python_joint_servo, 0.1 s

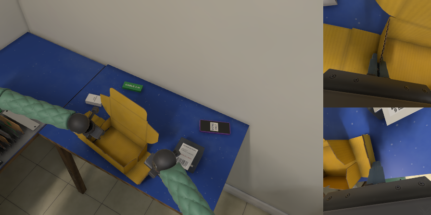R joints 73 55 -87 118 -103 68 -114, 682 -179 62, 12 28 -95, -3 -96 -28, 0. L joints 66 49 -87 120 42 -75 73, 716 162 18, 48 -3 -88, -6 -100 0, 2. Torso joints 659. Base. Camera 247 -460 1154, 53 33 -78, 57 -82 5
right.servo_j([1.277, 0.963, -1.511, 2.065, -1.792, 1.180, -1.988])
right.gripper.move(0.000)
left.servo_j([1.160, 0.860, -1.513, 2.102, 0.725, -1.317, 1.277])
left.gripper.move(0.002)
torso.move(0.659)
base.move(0.000, 0.000, 0.000)

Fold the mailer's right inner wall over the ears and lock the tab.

right.servo_j([1.228, 0.961, -1.482, 2.006, -1.643, 1.108, -2.084])
left.servo_j([1.151, 0.854, -1.520, 2.095, 0.714, -1.318, 1.286])
left.gripper.move(0.000)
